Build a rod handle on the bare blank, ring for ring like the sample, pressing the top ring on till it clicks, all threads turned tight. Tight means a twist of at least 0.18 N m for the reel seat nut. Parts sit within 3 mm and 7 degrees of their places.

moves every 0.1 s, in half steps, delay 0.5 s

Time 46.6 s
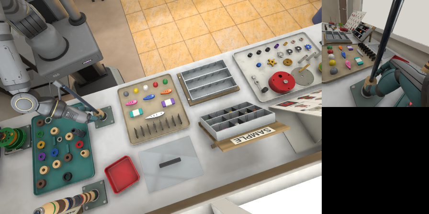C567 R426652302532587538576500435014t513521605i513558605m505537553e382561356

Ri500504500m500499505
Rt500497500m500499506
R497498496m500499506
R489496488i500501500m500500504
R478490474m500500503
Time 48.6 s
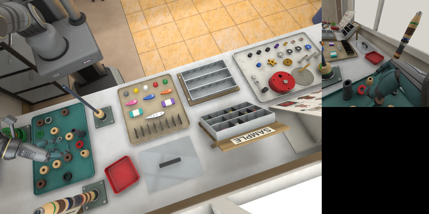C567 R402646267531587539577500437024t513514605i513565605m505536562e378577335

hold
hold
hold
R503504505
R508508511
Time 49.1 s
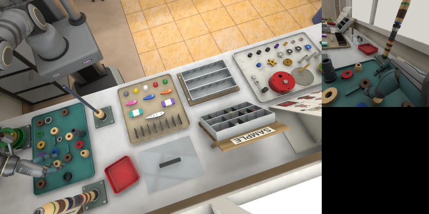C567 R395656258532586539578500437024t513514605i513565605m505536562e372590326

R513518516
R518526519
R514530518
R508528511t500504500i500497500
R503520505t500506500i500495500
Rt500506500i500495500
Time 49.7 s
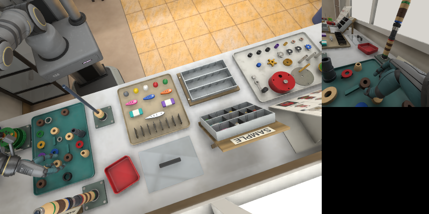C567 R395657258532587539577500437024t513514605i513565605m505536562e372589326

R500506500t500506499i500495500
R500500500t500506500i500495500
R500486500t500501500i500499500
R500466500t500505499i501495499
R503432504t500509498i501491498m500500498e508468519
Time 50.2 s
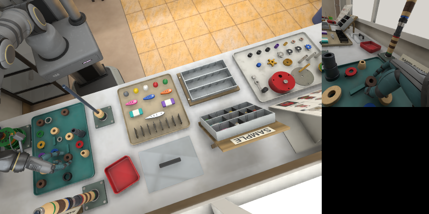C567 R398662261532587539577500437020t513517605i513562605m505536562e374589326

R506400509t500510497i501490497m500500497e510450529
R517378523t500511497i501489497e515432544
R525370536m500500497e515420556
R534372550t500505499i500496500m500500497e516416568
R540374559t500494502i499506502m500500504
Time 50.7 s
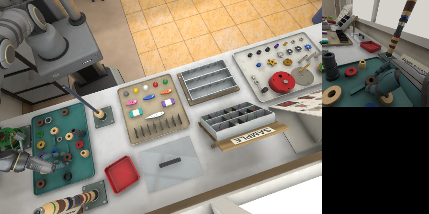C567 R398661261532587539577500437015t513520605i513560606m505536562e374589326

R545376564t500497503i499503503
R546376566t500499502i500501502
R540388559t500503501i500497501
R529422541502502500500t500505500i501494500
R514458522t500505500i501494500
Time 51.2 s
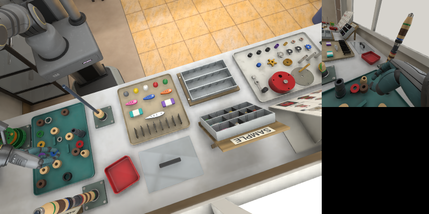C567 R401640265532587538577500437000t513532602i514549603m505536557e377576335

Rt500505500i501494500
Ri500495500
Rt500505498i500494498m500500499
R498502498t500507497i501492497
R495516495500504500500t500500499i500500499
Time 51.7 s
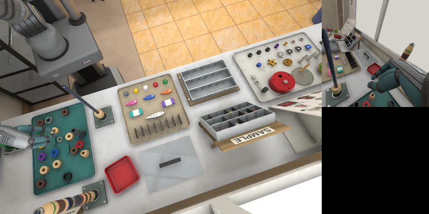C567 R409618277532587538577500436000t513531605i513550606m505536562e377563350

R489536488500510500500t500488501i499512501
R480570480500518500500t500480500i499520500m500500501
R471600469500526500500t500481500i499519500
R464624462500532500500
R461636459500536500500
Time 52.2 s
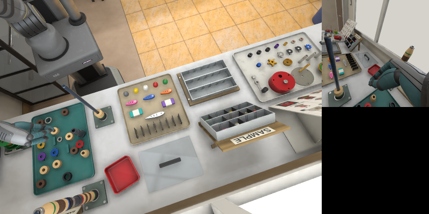C567 R410616278532587539577500436000t513535604i514544605m505536562e377562351

R459640457500538500500e511542455
R461636459498536502500
R467612466498530502500
R475584476498524502500
R485550487
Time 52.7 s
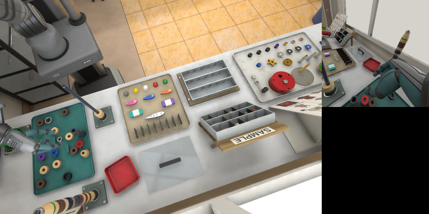C567 R406632273538586534567500426022t513515604i513564605m505536562e377564348

hold
hold
hold
hold
hold
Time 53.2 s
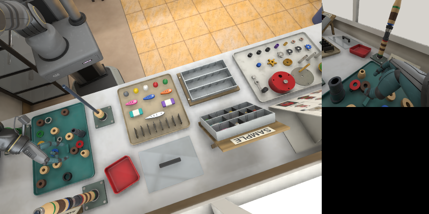C567 R400654266543587525550500414024t513514604i513565605m505536562e379572339

hold
R504504501
R511510504
R520520508
R523528512
R518530511
R512528508t500503500i500497500
R507520503t500505500i500495500
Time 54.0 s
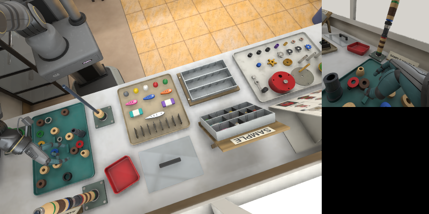C567 R399656265543587524548500412024t513514604i513565605m505536562e379573338

R502512502t500505500i500495500
R500506500t500504500i500495500
R500500500t500504500i500495500
R500486500i500495500
R500466500t500501500i500498500
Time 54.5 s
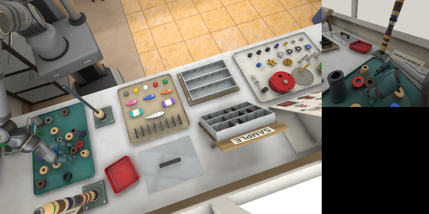C567 R403661267544587524548500412024t513514604i513565605m505536562e380574338

R500432498t500505499i501494498m500500499
R500402500t501509498i502490497m500500497
R503378504t501511497e494450550
R504364509t501511498i501490498m500500497
R512360518502496498500m500500497
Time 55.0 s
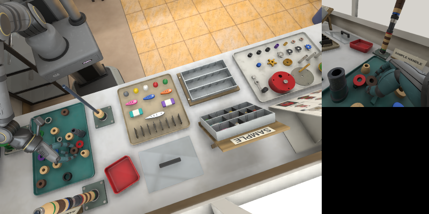C567 R403662267543587524548500412015t513519605i513559606m505536562e380575337

R520362527502490498500
R528368539502482500500m500500497
R534372548500476500500
R540376557500472500500
R543378561500472500500m500500498
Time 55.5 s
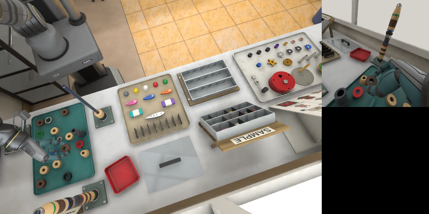C567 R404645268543587524548500412014t513520604i514557605m505536559e379567345

R543380565500472500500
R546382566500470500500
R546388566502470500500m500501499
R548398568502468500500
R554420575502476500500
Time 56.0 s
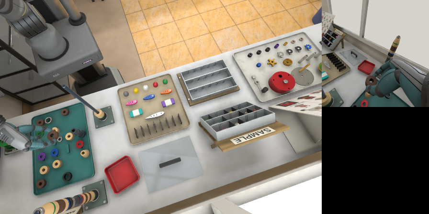C567 R409619275541587529557500418014t513520604i513557605m505536556e375558356

R555446581
R549472574
R538490560
R523500536
hold
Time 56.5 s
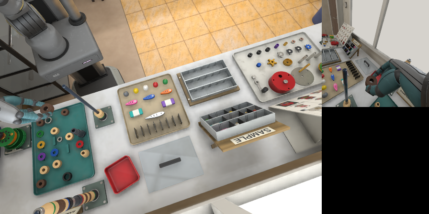C567 R417597288534587536572500431014t513520604i513557605m505537554e371554365

hold
hold
hold
R500506498
R499514496
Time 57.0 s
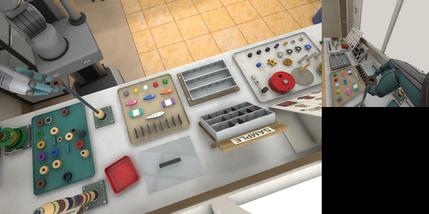C567 R426590301532587538576500436014t513520604i513557605m505537554e366551373

R499520496
R500526498
R500538498
R500554498
R500582498
R500610498
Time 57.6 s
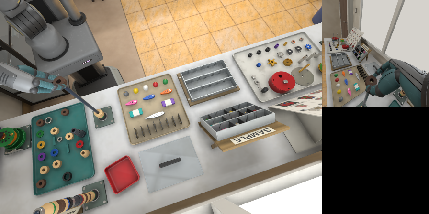C567 R427591302532587538577500436014t513520604i513557605m505537554e366551373

R500632498
R500646500e539512472
R500652500e548518464
R498652500e555524457
R498648498
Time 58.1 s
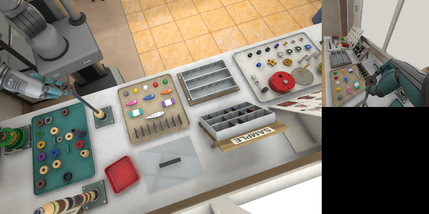C567 R427600302532587538577500436014t513520604i513557605m505537554e367551372

R498638498
R498610498
R498578498
R500546500
R500524500t502508498i501492498m500501499
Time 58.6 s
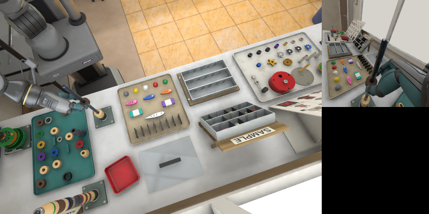C567 R427627302532586539577500436014t513520605i513557605m505537554e374554367

R500510500t500503500i500497500m500500499
Rt500499500i500501500m500499500
R500500500t499499500i500501500m500499501
Rt499498500i500502500
Rt499498500i500502500
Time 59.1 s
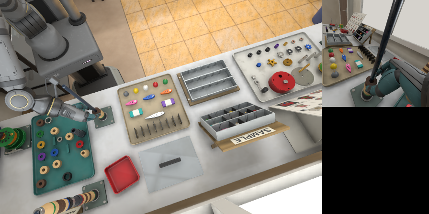C567 R427647302532586539577500436014t513520605i513557605m505537554e381559358

Rt500495500i500505500m500500501
Rt500497500m500500505
hold
R497498496m500500505
R490496490t500499500i500501500m500500504
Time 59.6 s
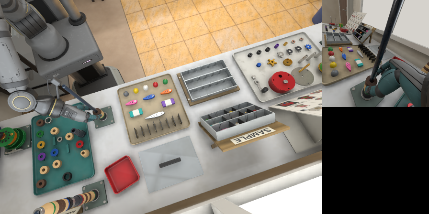C567 R427649302532586539577500436017t513518605i513559606m505537554e382560358

R479492478500502500500m500500503
R458482461500506500500m500500502
R437472447500514500500
R413462440500524500500m500500501
R400456438500532500500
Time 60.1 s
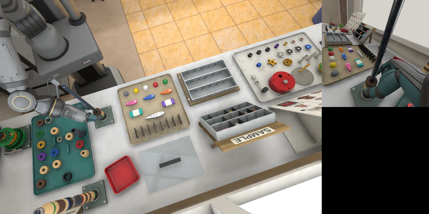C567 R427648302532586539577500436023t512515605i513564606m505537559e382560358

R397462443500536500500
R404474448500536500500
R423490460500532500500
R443500469500526500500e495500497
R450516473500524500500
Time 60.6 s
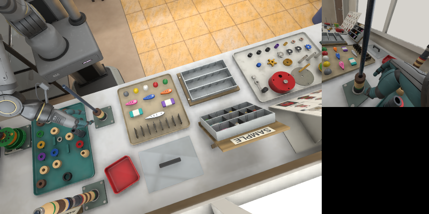C567 R419645295534586537573500431024t512514605i513564606m505536562e379559356

R447532472500524500500
R447560472
R452582473
R466582480
R475568485498502502500
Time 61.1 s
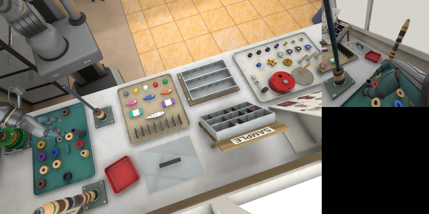C567 R402640285542586528556500417024t512514605i513564606m505536562e374558356

R486542493
hold
hold
hold
hold
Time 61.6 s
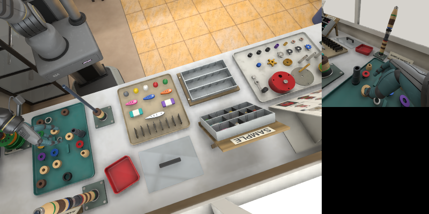C567 R393651280545586524547500412024t512514605i513564606m505536562e376563348

R507504503
R511510506
R520520510
R523528512
R520530508
R513528506t500503500i500497500
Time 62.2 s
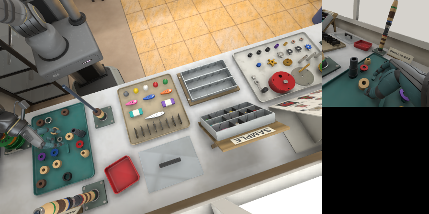C567 R391656279544587523546500411024t512514605i513564606m505536562e376566345

R507520503t500506500i500494500
Ri500494500
R500506500t500505500i500494500
R500500500t500505500i500494500
R500484498t500502499i500496499
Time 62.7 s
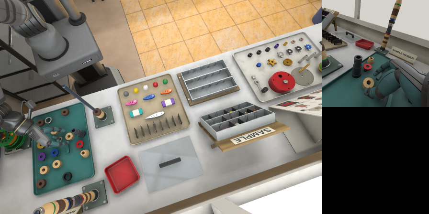C567 R394660281544587523547500411024t512514605i513564606m505536562e377566345

R500462498t501506498i501493498m500500499
R500424500t501511497i502490497m500500497e492466542
R502390502t501512497i502490497
R512366508500498498500i501490497m500500497
R521354512502494498500m500500497
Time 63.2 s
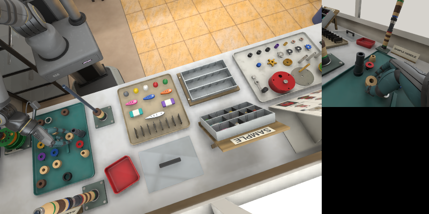C567 R395663281544587523547500412015t513519605i513558606m505536562e378568343

R533354520502484498500
R542356526502476500500m500500497
R551358533500472500500
R556360536500470500500
R558360537500470500500m500500498
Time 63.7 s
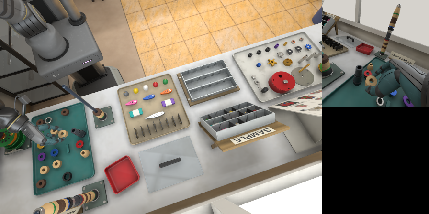C567 R396646281544587523547500412014t513520604i513557605m505537559e375559355

R558362537500468500500
R561366539502468500500
R563372541502468500500t500511498m500501498
R572396547502474500500
R578424552500482500500
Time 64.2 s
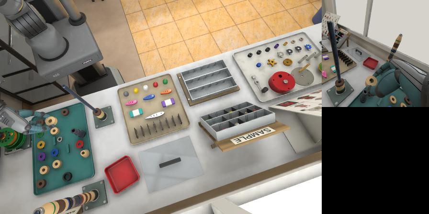C567 R404621286541587529558500419014t513520604i513557605m506537556e369553365

R575460550
R562484543
R540498527
hold
hold
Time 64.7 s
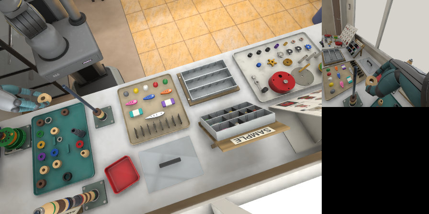C567 R415595294534587537574500432014t513520604i513557605m506537553e367552370

hold
hold
hold
R500506498
R499512496
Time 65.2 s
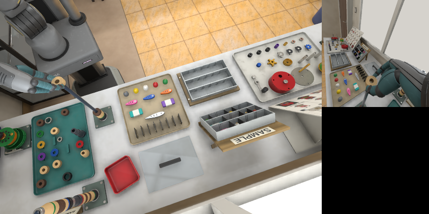C567 R426591302532587538576500435014t513520604i513557605m506538552e366551373

R501520496
R501526496
R500534498
R500548498
R500574500
R500602498
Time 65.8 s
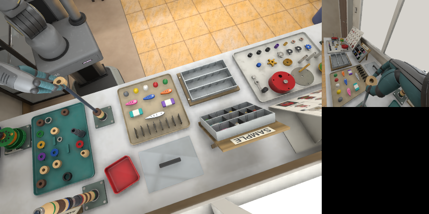C567 R427592302532587538576500435014t513520604i513557605m506538552e366551373

R500624498
R500638498e538512474
R500646498
R500648500
R498642498
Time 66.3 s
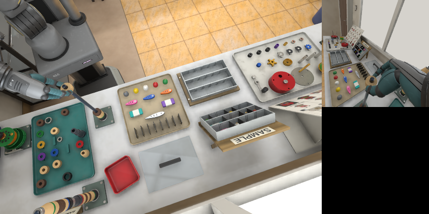C567 R427601302532587538576500435014t512520604i513557605m506538552e366551373

R498632498
R498604498
R498574500
R498544500
R500522500t501509498i501493499
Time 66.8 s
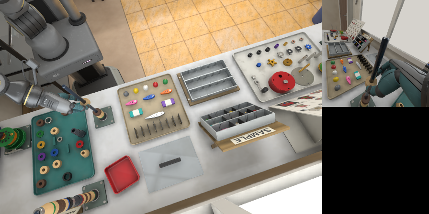C567 R427627302532587538576500436015t512520604i513556605m506538552e373553368

Rt500503500i500497500
Rt500499500i500501500
Rt500498500
Rt500498500i500502500
Rt500498500i500502500
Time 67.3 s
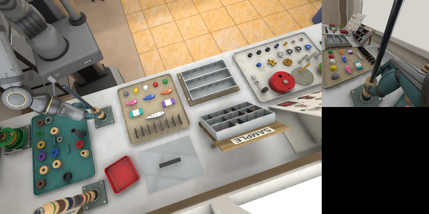C567 R427645302532587538576500436015t512520604i513557605m506538552e380558360

Rt500496500i500504500
Rm500499503
Rt500498500i500503500m500500505
R497498496i500502500m500500505
R489494486m500500505
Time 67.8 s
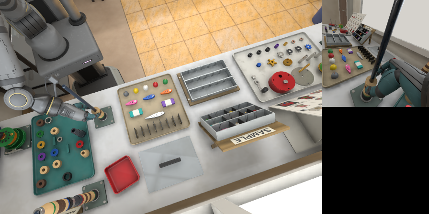C567 R427645302532587538576500435018t512517605i513559605m506538552e380558360

R474492472t501502500i500499500m500500505
R452488452500506500500i500499500m500499504
R430486434500514500500
R409484420500524500500
R395484411500530500500e489514467
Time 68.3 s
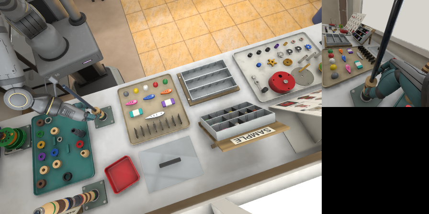C567 R427645302532587538576500435023t512514605i513563605m506537557e380558360

R388488406500536500500e490518461
R385492403500538500500e491524455
R388500398500538500500
R393508395500538500500
R401520389500538500500
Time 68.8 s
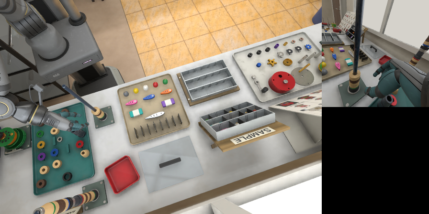C567 R416643291535587536571500430021t513516605i513563605m506536562e379560356

R408532386500538500500
R417542382500538500500
R425550380498536500500
R432554381498536500500
R437556386498534500500e475588434
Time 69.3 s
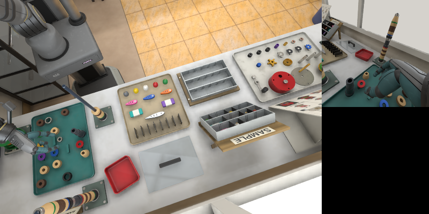C567 R395642271543586526552500415021t513516605i513563605m506536562e377564347

R449546406498528500500
R462536430498522500500
R478520460
R490510480
hold
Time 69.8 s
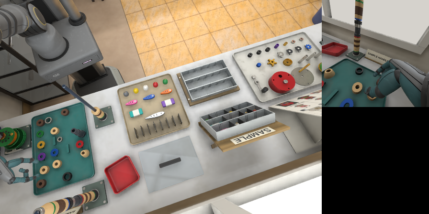C567 R380651248548587516530501405021t513516605i513563605m506536562e373577333

hold
hold
hold
hold
hold
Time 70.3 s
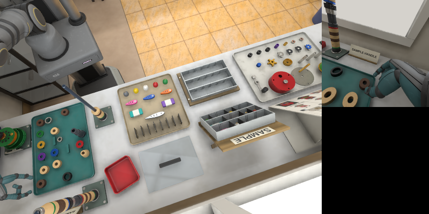C567 R373656237549587509519500402021t513516605i513563605m506536562e369588325

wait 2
R507504503
R513510504
R523520504
R527526505
R523530504
R515528503t500503500i500498500
R506520501t500505500i500495500
R502512500t500505500
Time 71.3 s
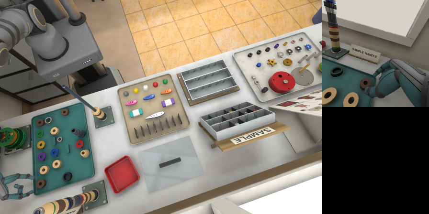C567 R374657237549587509518500402021t513516605i513563605m506536562e370588326

Rt500505500i500495500
R498500500t500502500i500499500
R498486500t500505499i501495499m500500499
R500468502t500509498i501491498m500500497
R509444513500496500500t500511497i501489497
